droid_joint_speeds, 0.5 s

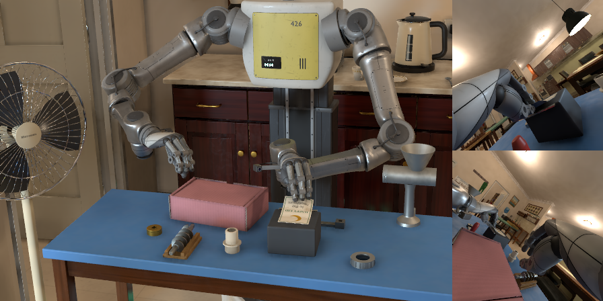R joints 34 55 -55 94 -17 15 75, 661 -139 142, 37 56 -74, 41 62 67, 15, tips 16 35 134, 25 66 135, 7 66 135, -11 67 131. L joints 33 29 -65 93 -47 -93 99, 676 179 102, 70 37 -61, -54 -29 -79, 0, tips 17 -42 134, 25 -53 135, 7 -57 134, -11 -55 132. Torso joints 723. Base. Camera 2389 619 854, -89 -33 -33, -33 94 -4

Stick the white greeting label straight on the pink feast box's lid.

[0.00, 0.00, 0.00, 0.01, 0.00, 0.00, 0.00, 0.85, 0.000, 0.000, 0.000, 0.000, 0.000, 0.000, 0.000, 0.000, 0.000, 0.000, 0.000, 0.000, 0.19, -0.04, 0.00, 0.30, 0.11, -0.16, -0.41, 1.00, -0.002, -0.001, 0.000, 0.000, 0.002, -0.002, 0.000, 0.003, 0.000, 0.000, 0.001, -0.002, -0.002, 0.000, 0.000, 0.000]
